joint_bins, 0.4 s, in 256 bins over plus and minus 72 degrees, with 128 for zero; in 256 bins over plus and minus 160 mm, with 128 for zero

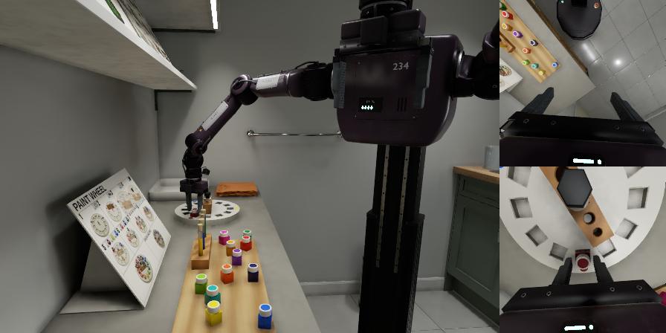R joints 75 92 -136 61 -32 25 58, 176 -717 58, 0 0 -100, -26 96 0, 40. L joints 141 16 -123 91 -74 48 157, 491 82 486, 0 0 -100, 0 100 0, 110. Torso joints 860. Base. Camera 999 236 470, -77 -61 -18, -63 78 1

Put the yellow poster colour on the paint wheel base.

135 138 151 144 99 110 112 93 128 128 128 128 128 128 128 255 128 128 128 128
